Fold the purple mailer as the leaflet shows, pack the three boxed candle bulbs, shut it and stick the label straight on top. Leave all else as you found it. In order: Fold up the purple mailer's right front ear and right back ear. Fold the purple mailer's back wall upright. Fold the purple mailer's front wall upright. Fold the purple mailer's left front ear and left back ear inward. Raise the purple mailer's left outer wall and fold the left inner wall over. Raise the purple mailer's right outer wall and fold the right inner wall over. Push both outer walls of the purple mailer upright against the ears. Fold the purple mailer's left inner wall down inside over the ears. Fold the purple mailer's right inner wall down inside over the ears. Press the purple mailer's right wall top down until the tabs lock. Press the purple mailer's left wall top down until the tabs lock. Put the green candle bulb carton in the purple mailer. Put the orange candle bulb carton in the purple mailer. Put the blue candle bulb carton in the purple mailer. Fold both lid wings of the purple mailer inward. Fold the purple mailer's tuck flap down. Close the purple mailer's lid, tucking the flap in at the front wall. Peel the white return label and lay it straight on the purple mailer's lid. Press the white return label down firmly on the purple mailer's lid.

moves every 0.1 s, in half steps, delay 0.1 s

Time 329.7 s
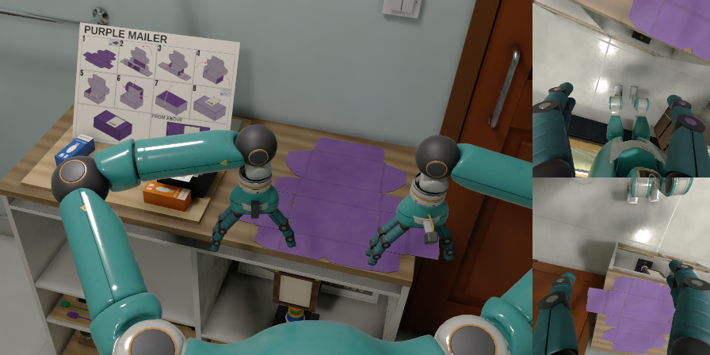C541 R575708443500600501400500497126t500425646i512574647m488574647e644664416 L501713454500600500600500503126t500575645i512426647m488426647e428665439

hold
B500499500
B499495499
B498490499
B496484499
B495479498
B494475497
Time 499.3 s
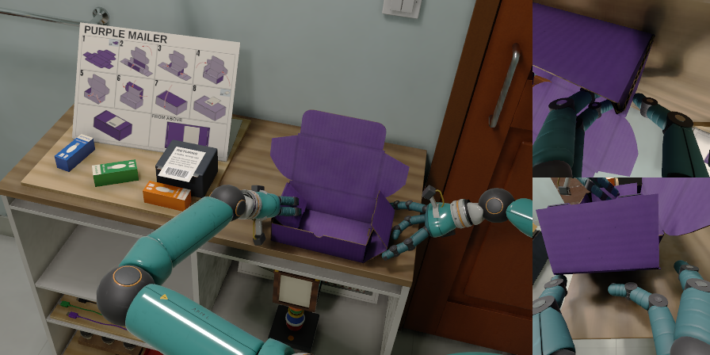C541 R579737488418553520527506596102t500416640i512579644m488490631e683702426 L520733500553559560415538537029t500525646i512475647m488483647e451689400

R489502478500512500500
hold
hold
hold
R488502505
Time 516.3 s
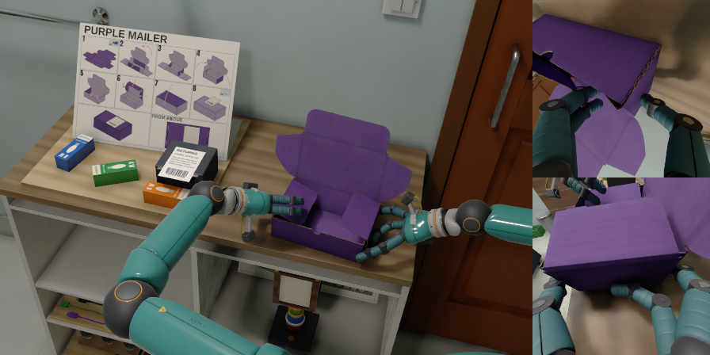C541 R567739488421553531540506592099t500414639i512568646m488493631e676695431 L521730499573550546432548556052t500535645i512466646m488466647e452699401

Rm500491500 Lt500498500
hold
Rm500497499
Ri500488502m500503500
Rm500509501
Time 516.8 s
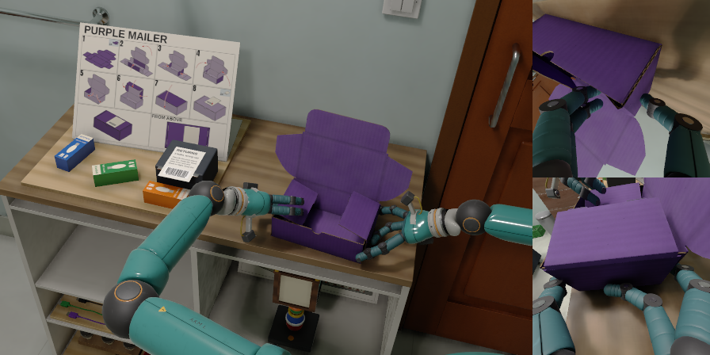C541 R567739488421553531540506592094t500415639i512568646m488484631e676695431 L521730499573550546432548556052t500535645i512466646m488466647e452699401

Rm500509501
Rt500504502i500491501m500509500
Ri500492501m500509501
Ri500493501m500507502 Lt500498500
hold
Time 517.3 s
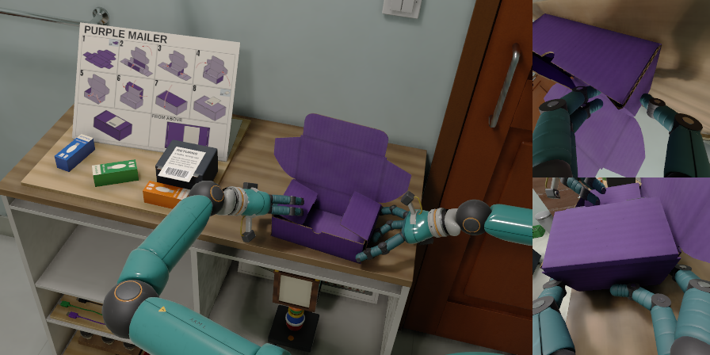C541 R567739488421553531540506592097t500415639i512564646m488494630e676695431 L521730499573550546432548556052t500535645i512466646m488466647e452699401

hold
hold
hold
hold
Ri500496501m500491500
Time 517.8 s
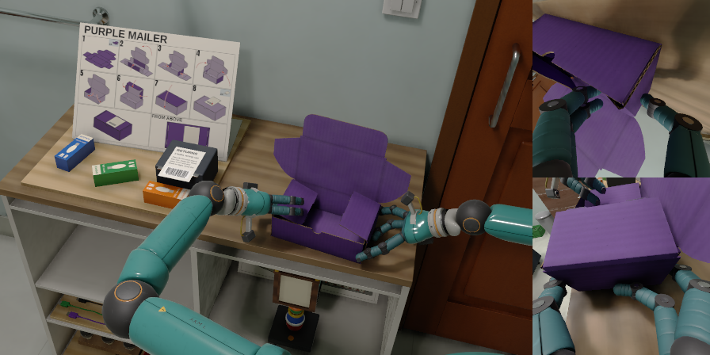C541 R567739488421553531540506592098t500415639i512564646m488497631e676695431 L521730499573550546432548556052t500535646i512466646m488466647e452699401

Ri500490501
Rm500491500
Rm500491499 Lt500497500
Rm500493499
Ri500493501m500496500
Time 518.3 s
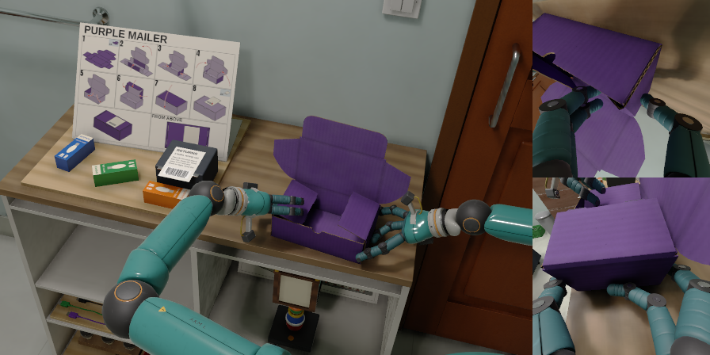C541 R567739488421553531540506592092t500415639i512561646m488488631e676695431 L521730499573550546432548556052t500535646i512466646m488466647e452699401

Rm500503500
hold
hold
hold
hold
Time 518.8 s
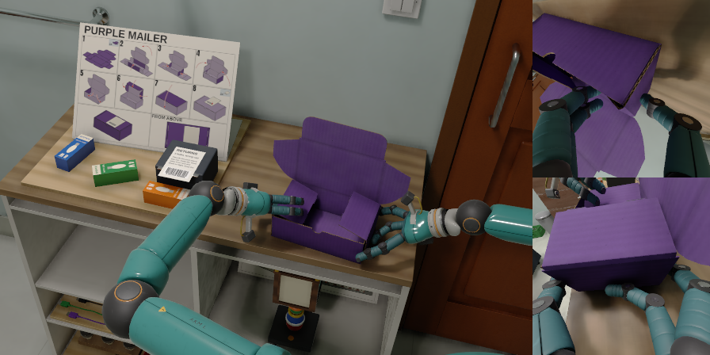C541 R567739488421553531540506592092t500415639i512561646m488487630e676695431 L521730499573550546432548556052t500535646i512466646m488466647e452699401

L501500502488506505500
L500502506475514508500
L502502507471516509500
L502504507470514510500e538488550
L505504505470514512500
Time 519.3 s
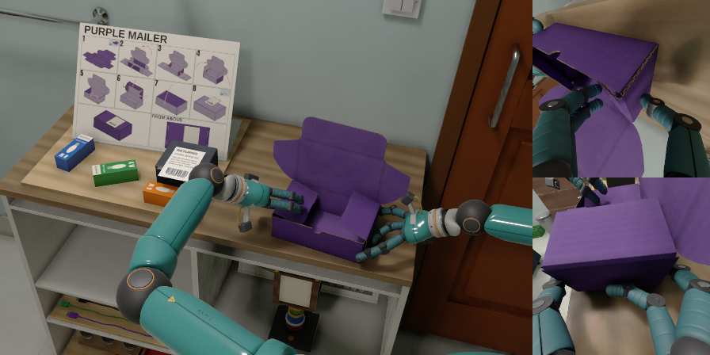C541 R567739488421553531540506592092t500415639i512561646m488487630e676695431 L521731499574560531434553553051t500534646i512466646m488466647e456699408

L504504507468516512500t500499500
L504506507468516510500
L504508507468514510500
L505506505470514510500
L507506506472514511500
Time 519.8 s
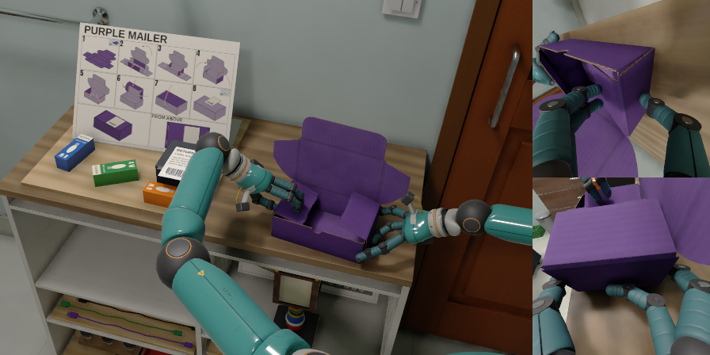C541 R567739488421553531540506591092t500415639i512561646m488487630e676695431 L521732501569572503435561546051t500534646i512466646m488466647e471696423

L506504502481510507500
Lt500500499
hold
hold
L504506501503498511500i500504501m500504500
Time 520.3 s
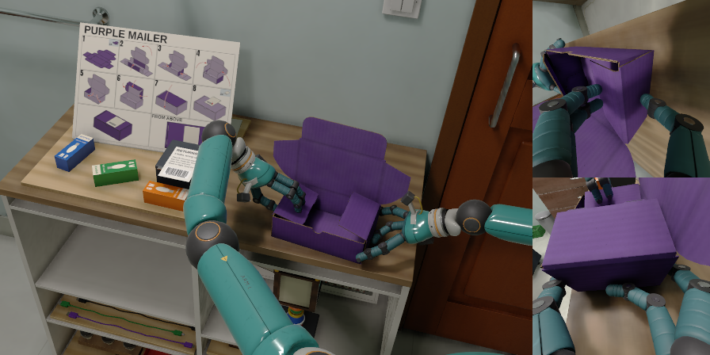C541 R567739488421553531540506592092t500415639i512561646m488487630e676695431 L521732501566575492435562543053t500536645i512466646m488466647e483694431

L506510500509494521500t500500501i500511501m500512500
L506510500509492527500t500501501i500512501m500512500
L504512501509492529500t500500501i500500499m500500499
L503510503510494530500t500494499i500499499m500499499
L502512501512494530500t500490499i500501499m500501499e487476494
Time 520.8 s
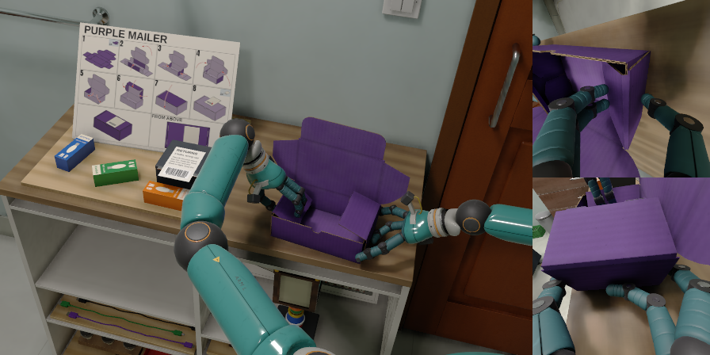C541 R567739488421553531540506592092t500415639i512561646m488488630e676695431 L522735502548588501421543543045t500536646i512473647m488475646e478691429

Re500494500 L502510501512494530500
L500508500513492528500
L501508502513492527500t500494499i500504499m500504499
L500510500512494524500t500493499i500505499m500504499
Lt500493499i500506499m500505499
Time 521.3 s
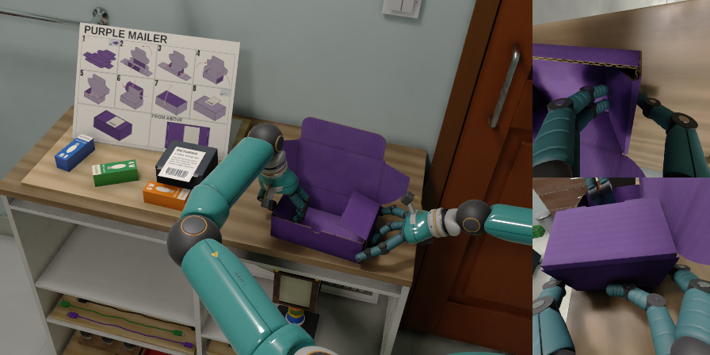C541 R567739488421553531540506592092t500415639i512561646m488488630e676694431 L522738502523596514410516541034t500527644i512476646m488477645e476686427

L500502500503500503500t500493499i500506500m500505500
Lt500492498i500506499m500505499
L502500501500500500500t500491498i500506499m500505499
Lt500490498i500506499m500506499
Lt500490497i500506499m500506499
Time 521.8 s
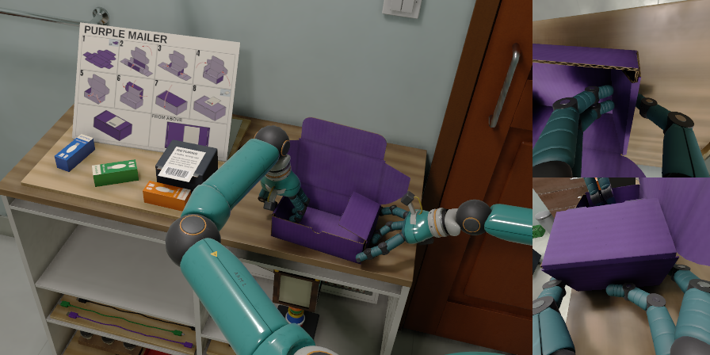C541 R567739488421553531540506592092t500415639i512561646m488488630e676694431 L521738502519597517409511540022t500522644i512482645m488484644e475685426

Lt500489497i500506499m500506499
Lt500488496i500507498m500505499
Lt500487496i500506498m500505499
Ri500493501m500504501 Lt500491497i500503499m500502500
Rm500507502 Lt500495499i500498501m500498501
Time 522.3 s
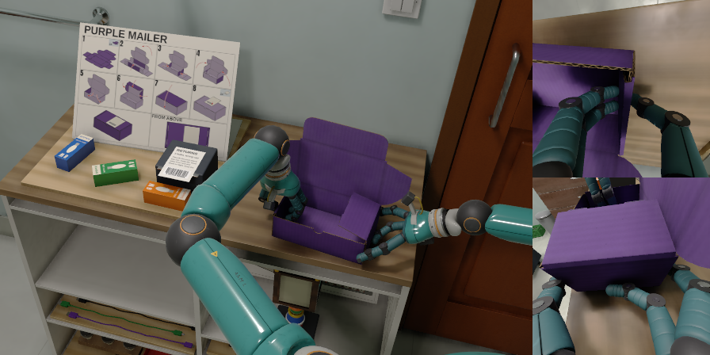C541 R567739488421553531540506592092t500414639i512561646m488487630e676694431 L521738503519597517409511540011t500518644i512490643m488490644e475685426

Ri500492501m500510503 Lt500498500i500496502m500496502
Rm500510505 Lt500499500i500495502
Rm500509505 Lt500499500i500496501m500497501
Rm500505506 Lt500499500i500497501m500497501
Lt500499500
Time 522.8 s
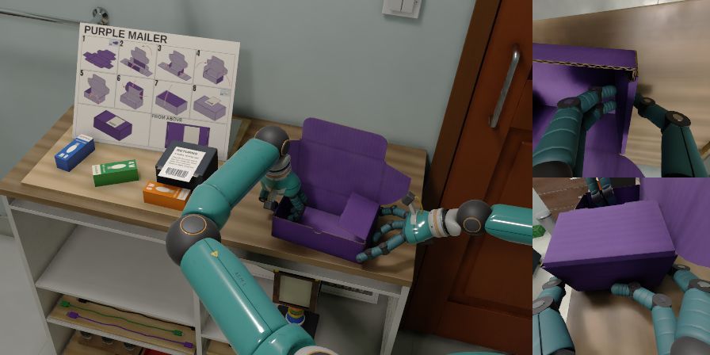C541 R567739488421553531540506592095t500415639i512560646m488494631e676694431 L521738502519597517409511540018t500521645i512485645m488486645e475685426

hold
Rm500494498 Lt500498499i500499500
Rm500491497 Lm500499500
Rm500489495 Lt500498499i500499500
Rm500493497
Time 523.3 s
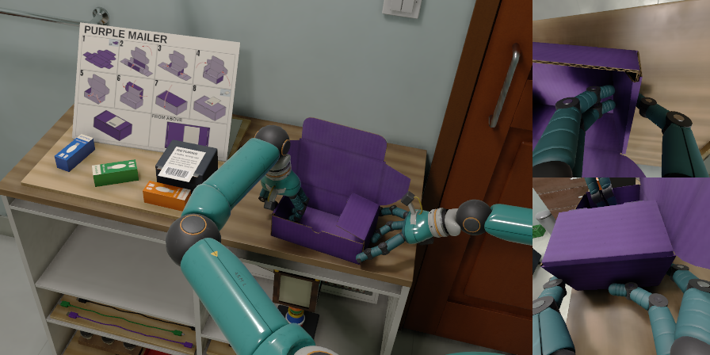C541 R567739488421553531540506592092t500414639i512559646m488489631e676694431 L521738502519597517409511540022t500523645i512483646m488484646e475685426

Rm500501500 Lt500498500
Rm500505502
L502502499499500502500t500491498i500505499m500504499
L504504499501500504500t500480493i500513496m500512496
L504504499504498507500t500470486i500521491m500520491
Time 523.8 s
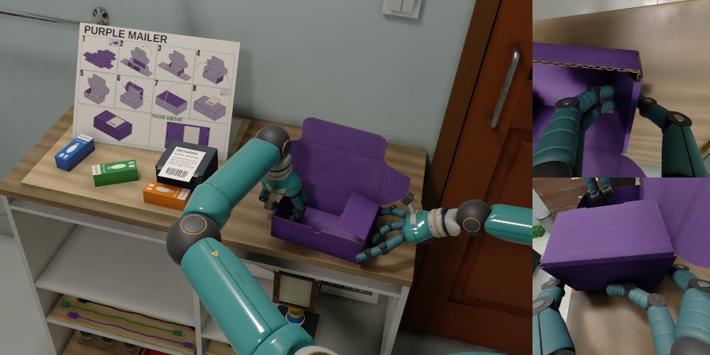C541 R567739488421553531540506592092t500414639i512559646m488489630e676694431 L521738502518597517409510540021t500522646i512484646m488485646e475685426

L502504499507498506500t500471486m500519492
Rm500504503 L504502499507500506500t500474486i500515493m500515493
Ri500493501m500506505 L504502499507498506500t500475487i500511495m500512495
Rm500508506 L502502501507498504500i500512495
Rm500510507 L500502500508500502500
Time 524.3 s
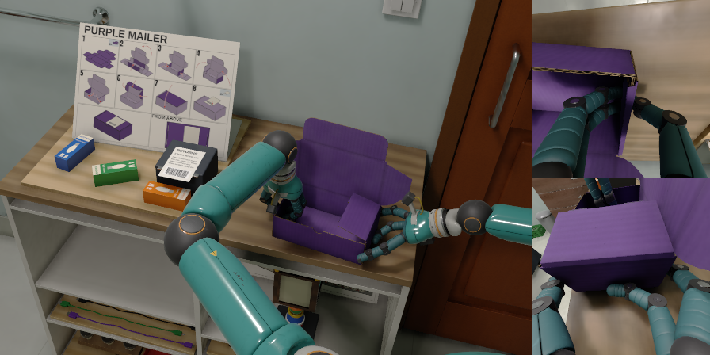C541 R567739488421553531539506592093t500414638i512559646m488489630e676694431 L520739503511597523408501538000t500513643i512496642m488495642e475685426

Ri500492501m500511508 L498502499504500501500m500513494
L498502501i500513494
L498502501500500500500
hold
hold
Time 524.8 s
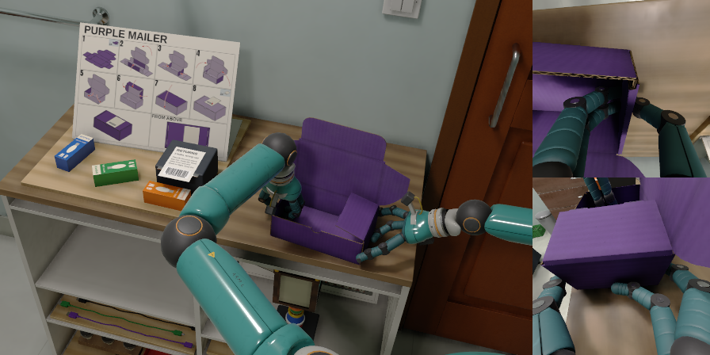C541 R567739488421553531540506592094t500415639i512559646m488494634e676694431 L519739503510596526408499538000t500513643i512495642m488495643e473684425

hold
L500504500508502494500
L498506499516504488500
L497506497521504485500t500477487i500514493m500513494
L495508496522504481500
L495508496522506479500
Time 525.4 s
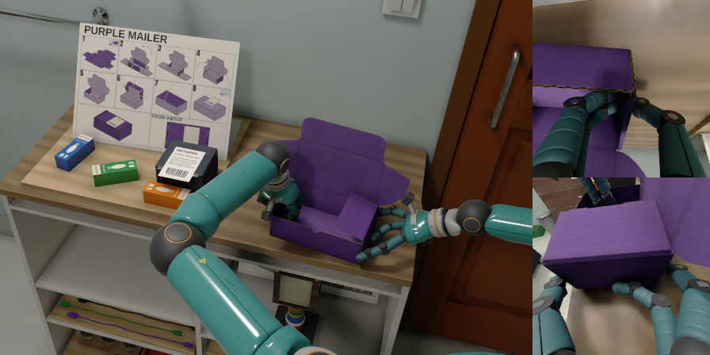C541 R567739488421553531540506592094t500415639i512558646m488495634e676694431 L519739504517592535408502540000t500512643i512495642m488494643e468686421

L497508497521506483500
L497506497513502489500
hold
Lt500478488i500516492m500515492
hold
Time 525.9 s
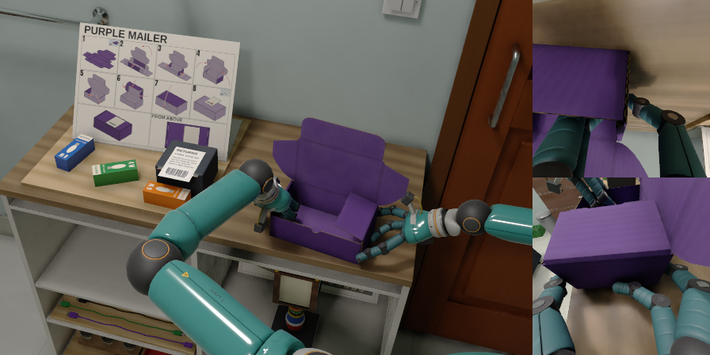C541 R567739488421553531540506592094t500415639i512558646m488495635e676694431 L519739503529584547410507543000t500512643i512495642m488494644e461687413

R502500501
R511500497 L501504498
R521500493m500493495 L501502498
R532500488m500488491 L500502500
R542500484m500491493
R548500482i500495500m500498498 Lt500479489i500516491
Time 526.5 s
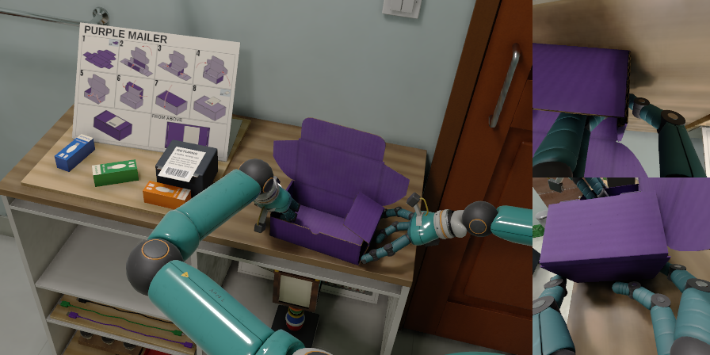C541 R571739486421553531540505592090t500416640i512555646m488492633e679694429 L519739503529584547410507543000t500512643i512495642m488494644e461687413

R547500482
R528502487
Rm500501501
hold
R500500500
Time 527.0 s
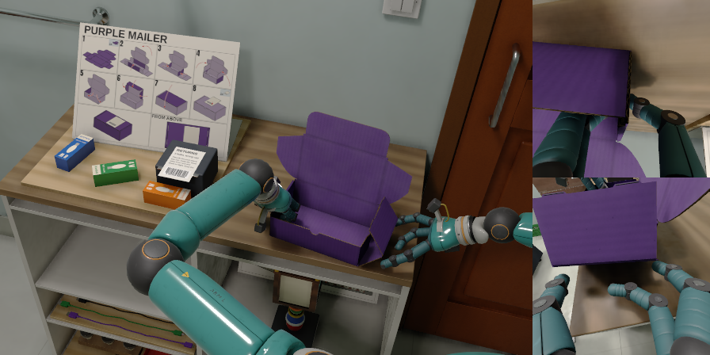C541 R580739483421553531540505592084t500419641i512550646m488490630e687694424 L519739503529584546410507543000t500512643i512495642m488494644e461687413

R504498499t500514504i500495500m500520516
R520492489501498498500t500518504m500519515
R533484478504494495500t500517504i500495500m500515513
R530472473508490492500t500512501i500495500m500503504
R520462472511484489500t500509500i500495500e522472481 L500502500
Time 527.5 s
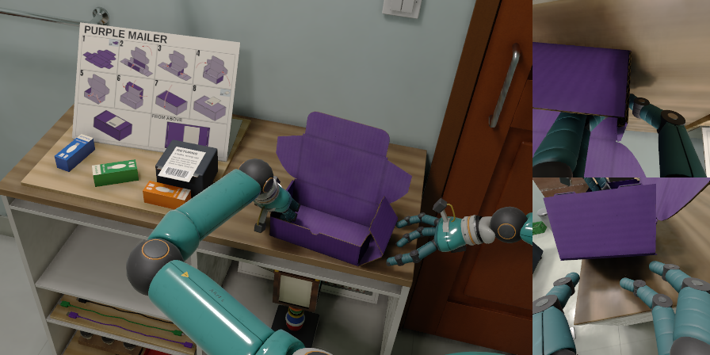C541 R584737480421554530538504592075t500434645i512546646m488507645e691693421 L519739503529584547410507543000t500512643i512495642m488494644e461687413

R513454477514478487500t500510500i500495500m500497500e514470487 L505502497
R514454481514476485500t500512500i500495500 L510502494502496499500
R514456485515472483500t500512500i500495500 L515502492502494499500
R517454490515470483500t500510500i500495500m500499500 L519502491500492500500
R518460497516470486500t500507500i500495500 L524502490500490500500
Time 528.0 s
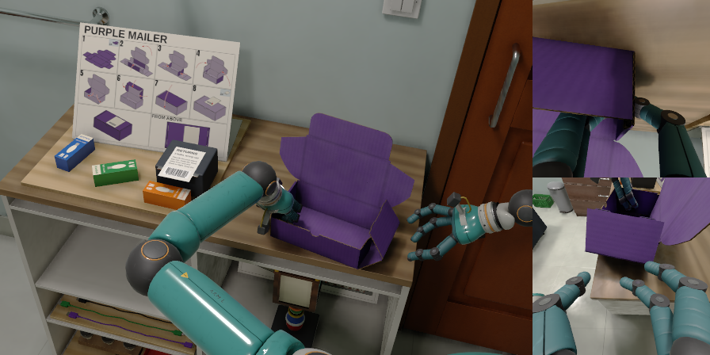C541 R588726474423560523519488597055t500450645i512539646m488505646e694686418 L520739502528583548409507541000t500512643i512496641m488494644e461687413

R518464503516468486500t500506500i500495500 L528502487500490500500
R516470509516466486500t500505500i500495500 L529502485500488500500t500479490i500516491m500516491
R515474512516466486500t500505500i500495500 L531502484501488498500
R516476517518466486500t500505500i500495500 L534502482501488498500e511494511
R514476516518466486500t500505500i500495500 L536502483500486500500
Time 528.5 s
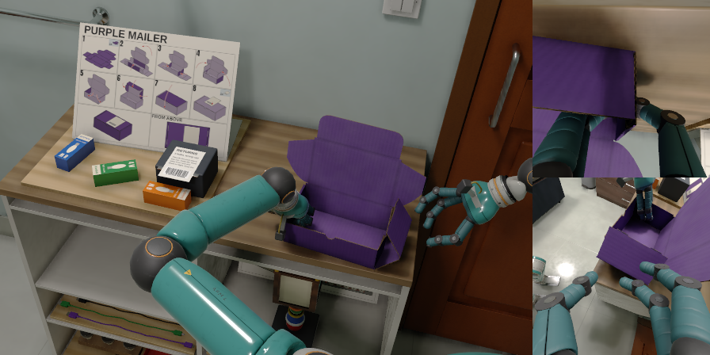C541 R593717475427568510487472595042t500459645i512533646m488504646e692685420 L527739499523583550405507532000t500512643i512496641m488494644e462687415

R514478516518466486500t500505500i500495500 L536502483500486500500
R510480515518466486500t500505500i500495500 L536502483500486500500
R508480515518466488500t500505500i500495500 L534502482501486498500
R507482512520466489500t500505500i500495500 L536502483501488498500
R503482511520468489500t500505500i500495500e475482514 L533502484500488500500
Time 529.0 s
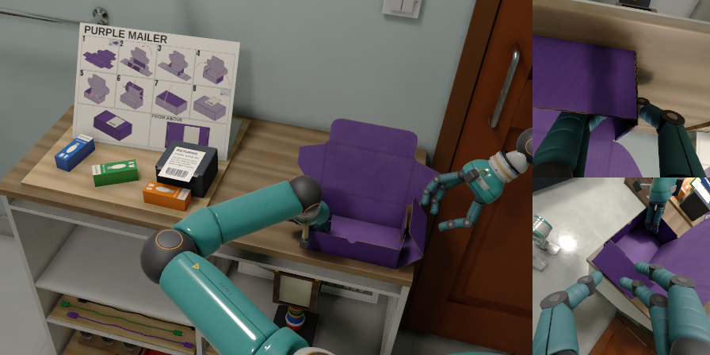C541 R597711479434575500455461580032t500466645i512526646m488504646e685683425 L536739494516583553402507520000t500512643i512496641m488494644e466687419

R499486512520470489500t500505500i500495500 L531502486500488500500
R492488514520470489500t500505500i500495500 L527502487500490500500
R486492515520470489500t500505500i500495500 L524502490501492498500
R477496515519472491500t500505500i500495500 L521502491501494498500
R469498514521474491500t500505500i500495500 L517502492500494500500
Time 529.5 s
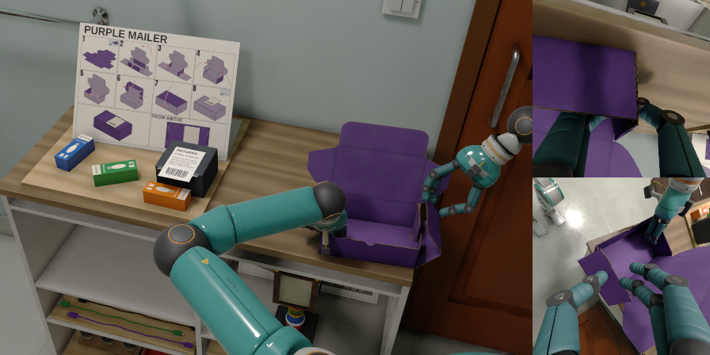C541 R596708482443582496430454555021t500473645i512519646m488504646e677679430 L543739491511583554401507510000t500512643i512496641m488494644e471688423

R461502514521476491500t500505500i500495500
R453502514521478491500t500505500i500495500
R448504515521480491500t500505500i500495500
R448506515521480491500t500505500i500495500e453488514
R450506515521480491500t500505500i500495500e451484513
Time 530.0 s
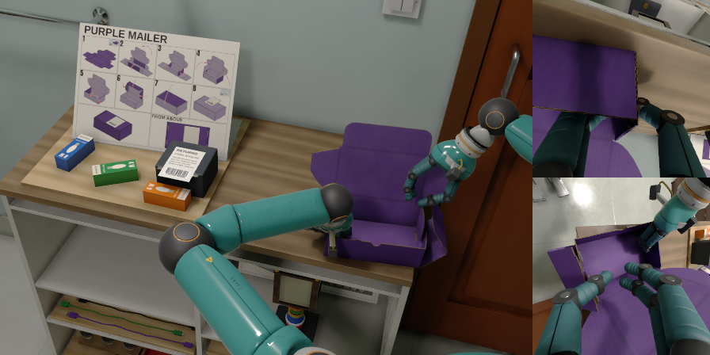C541 R585708486450587501417452529010t500480645i512512647m488504646e665678435 L545739490510583554401506508000t500512643i512496641m488494644e472688424

R450504515521480491500t500505500i500495500
R448508517520480489500t500505500i500495500
R445508518519480491500t500505500
R445512520519480493500t500505500
R448516523517484492500t500505500
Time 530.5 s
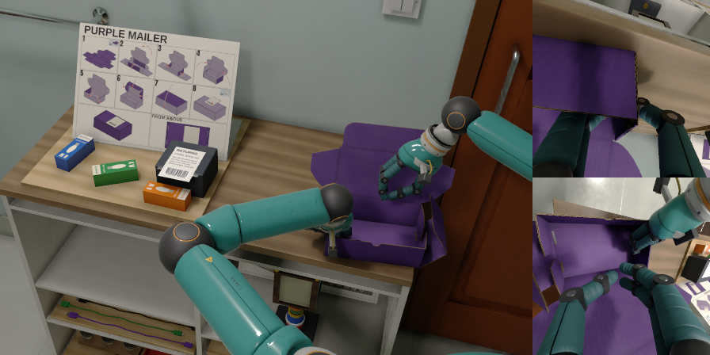C541 R571710490457590508410457504000t500487645i512505647m488504646e651675438 L545739490510583554401506508000t500512643i512496641m488494644e472688424

R447518525514486494500t500505500
R449520525514488495500t500505500
R454522525511490497500t500506497i500494498m500494498 Lt500480490m500517490
R458522526509492496500t500516491i500486493m500486493
R458522526507492496500t500523485i500480489m500480489
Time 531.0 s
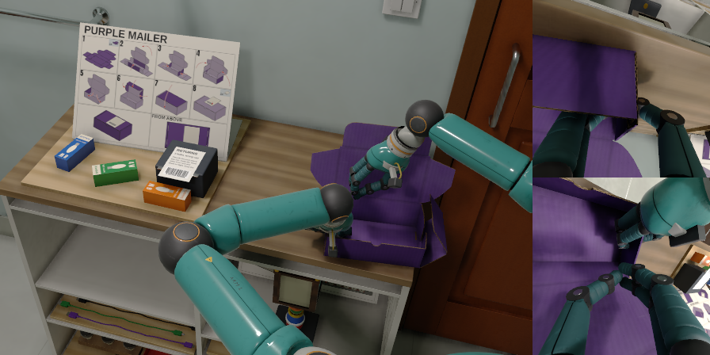C541 R558715497461591514408463487000t500494645i512504647m488504646e635677439 L545739490510583554401506508000t500512643i512496641m488494644e472688424

R458522524507494498500t500520488i500484491m500484491
R473514515504496499500t500513493i500490495m500490495
Rt500505497i500496498m500496498
R500498500502500501500t500499500i500501500m500501500
R502500501t500497501i500502501m500502501
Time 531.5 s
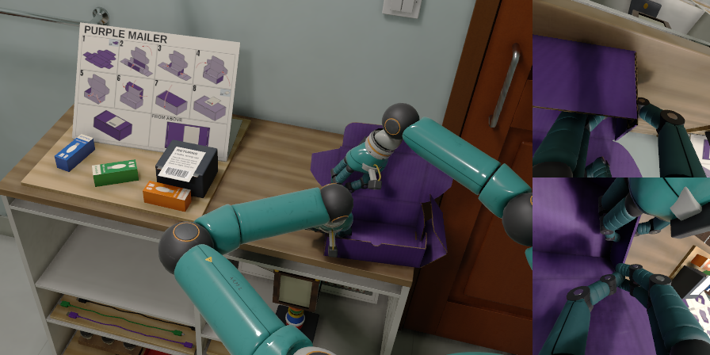C541 R550719501462591516408465480000t500496643i512501645m488501645e622679437 L545739490510583554401506508000t500512643i512496641m488494644e472688424

Rt500498500
hold
hold
R491512502500510500500
R482524503500518500500
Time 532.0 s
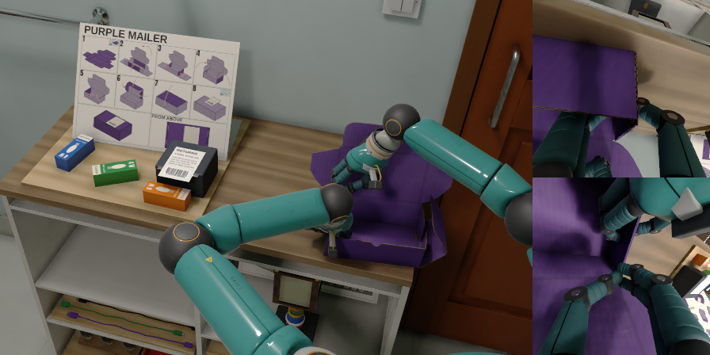C541 R550719502462591517408465481000t500494644i512503646m488503646e623679438 L545739490510583554401506508000t500512643i512496641m488494644e472688424

R481528503t500501500
R488524505500504500500
R495516503
R498506501i500499500
hold
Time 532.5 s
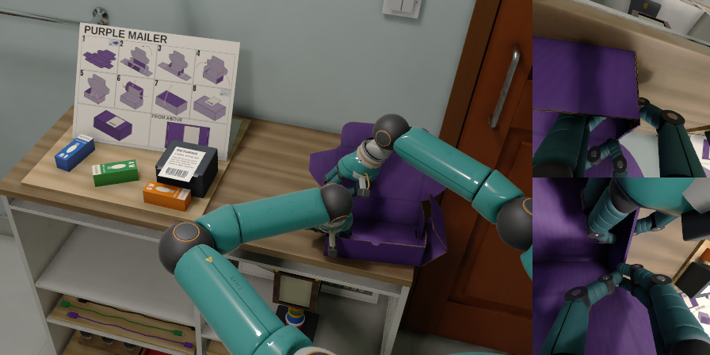C541 R547724502463591520407465488000t500494644i512502646m488503646e619682437 L545739490510583554401506508000t500512644i512496641m488494644e472688424

Rm500499500
hold
R498502501
R496504501
R496508501
R496514501
R495518503i500501500
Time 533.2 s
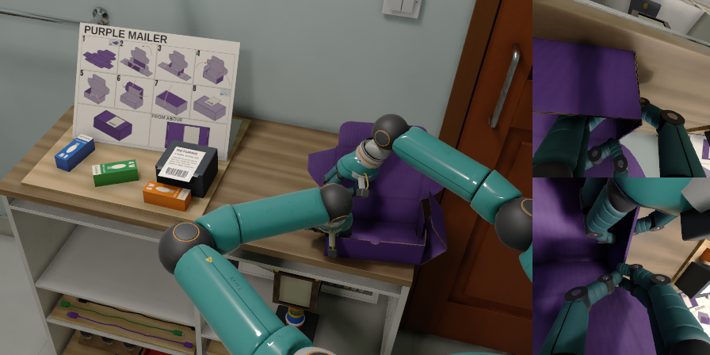C541 R546725502463591520407465488000t500494644i512501646m488502646e619682437 L545739490510583554401506508000t500513644i512496641m488494644e472688424

R495520503i500499500m500498500
R498520501
Ri500500501
hold
hold
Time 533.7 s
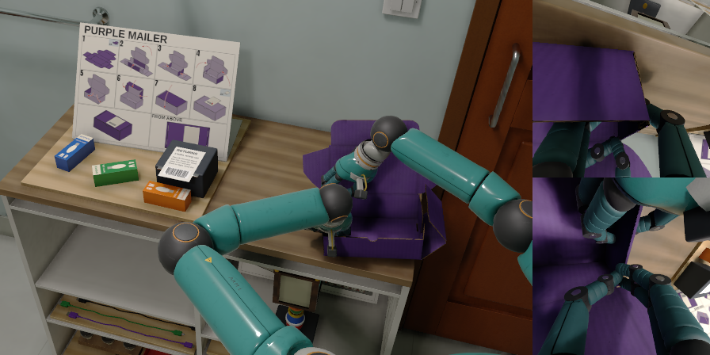C541 R545725503463590521407464488000t500493644i512500645m488503646e618682437 L544739490509583554400506507000t500513644i512496641m488495643e472688424

R504518501
R508516500m500497499e508498502
R513514499t500501500
R511512499i500501500m500497499
R506502500t500500499
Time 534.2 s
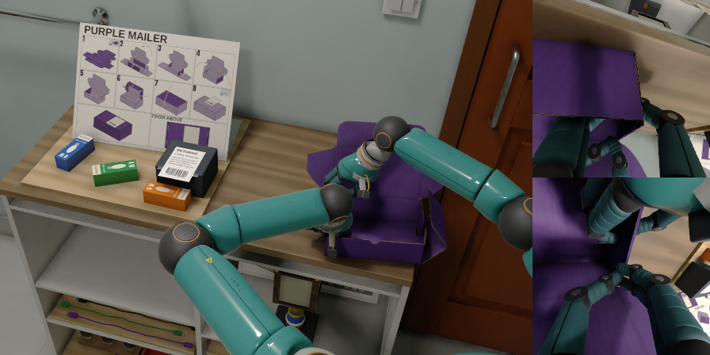C541 R547725502463590521407464488000t500493644i512501646m488503647e620681437 L545739490510583554401506508000t500513644i512496641m488495643e472688424

R502494499t500500499 L502502501
R500492500
Ri500501500m500499499
Rt500501500
hold
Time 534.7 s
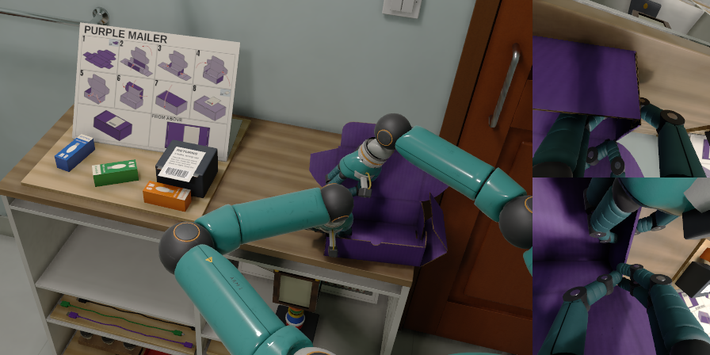C541 R547724502463591520407465488000t500493644i512502646m488502646e620681437 L545739490510583554401506508000t500513644i512496641m488494643e472688424

hold
R498496499t500501500
R496492501
R493494502t500501500i500499500
R493500502
R496508501t500501500
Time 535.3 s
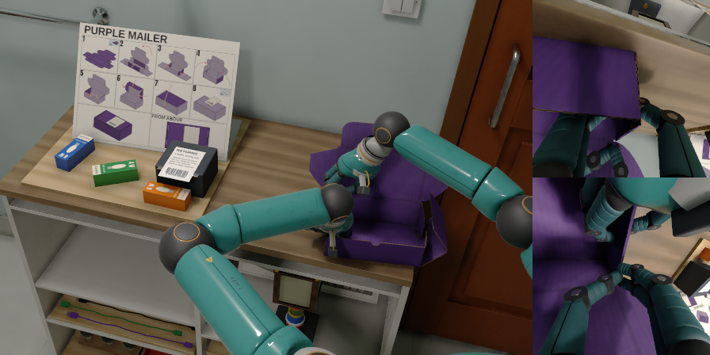C541 R546723502463591520407465488000t500493644i512503646m488502646e619680437 L545739490510583554401506508000t500513644i512496641m488494643e472688424

R498512501
R499514502
R499516502t500502500i500497500m500498500
R499520502
R499520502t500504499i500495499m500496499
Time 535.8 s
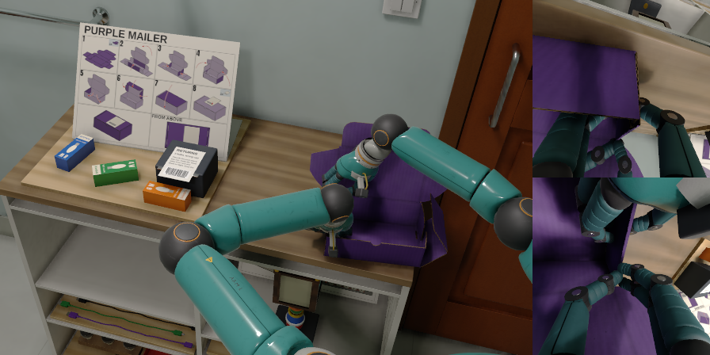C541 R546724503463591520407465488000t500494644i512503647m488502646e618681437 L545739490509583554400506508000t500513644i512496641m488494643e472688424

R501522502i500495498
hold
hold
R501528502 L502506501
R501534502 L502510501
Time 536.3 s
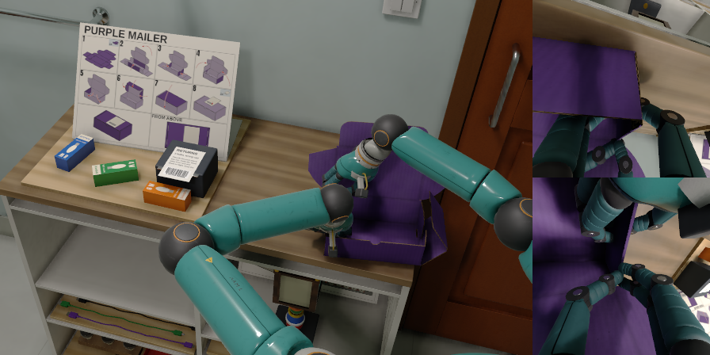C541 R545725503462590520407464488000t500495644i512504647m488502646e618681437 L545739490510583554400506508000t500513644i512496641m488494643e472688424

R501538502 L502514501
R501544502 L502516501
hold
hold
Lt500482492m500514493
Lt500488495i500511495m500510495
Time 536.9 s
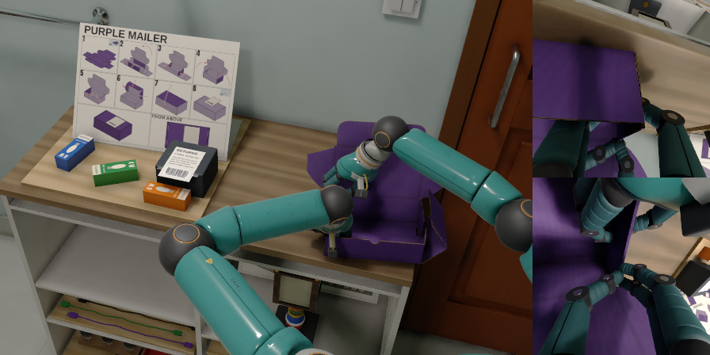C541 R545725503461590521408463488000t500495644i512506646m488502647e619682437 L545739490510583555400506508000t500513644i512497640m488495643e472689424

Lt500491497i500508497m500507497
Lt500493498i500506498m500505498
Lt500494498i500504499m500503499
Lt500495498i500502500m500502499
Lt500496498i500500501m500501499
